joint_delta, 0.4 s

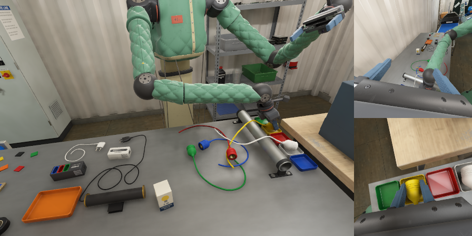R joints 58 12 -85 86 -119 57 -5, 729 250 36, 10 46 -88, 98 -21 0, 35. L joints 26 40 -2 114 99 -75 121, 737 292 447, 32 -89 -33, -91 -19 -38, 110. Torso joints 864. Camera 1271 -373 571, -81 20 -54, 29 95 -8

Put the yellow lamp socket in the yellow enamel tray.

R502501501503501502502527
